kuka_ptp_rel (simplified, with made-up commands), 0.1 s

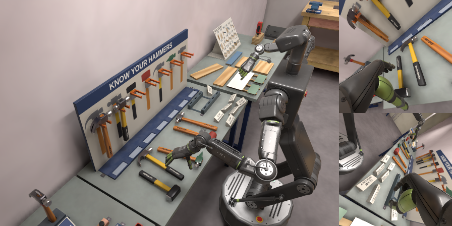R joints 46 98 -62 113 129 -51 -100, 355 -373 201, 35 0 -94, 0 100 0, 17, tips 15 25 124, 16 69 125, 6 44 75, -10 40 66, -21 39 60. L joints -33 58 37 114 47 -66 16, 359 535 152, -3 15 -99, -97 -23 -1, 96, tips 15 12 123, 21 -106 124, 4 -106 125, -12 -107 121, -27 -102 103. Torso joints 445. Base. Camera -79 1291 1186, 43 -66 -62, -85 -53 -2

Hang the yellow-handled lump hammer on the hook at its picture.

R: GRIP(16.5)
L: PTP_REL {A1 2.43, A2 0.02, A3 -2.18, A4 -1.48, A5 -3.25, A6 -2.44, A7 6.15}
